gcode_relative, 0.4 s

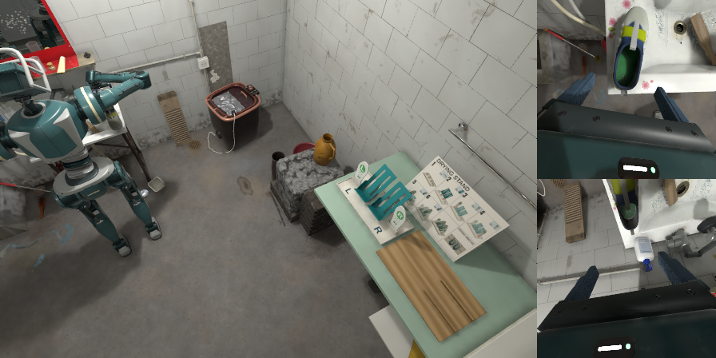R 503 -287 976, 58 -7 -82, 12 99 0, 104. L 481 257 835, 44 -16 -89, -34 -94 0, 104. Base. Camera -1392 -299 2292, 47 -31 -83, -55 -84 0

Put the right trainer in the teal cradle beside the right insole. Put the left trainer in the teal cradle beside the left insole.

T1 G91 G1 X-4.2 Y17.4 Z-109.8 A-0.1 B0.0 C0.4 S103.8
T2 G91 G1 X-0.2 Y-0.2 Z-0.8
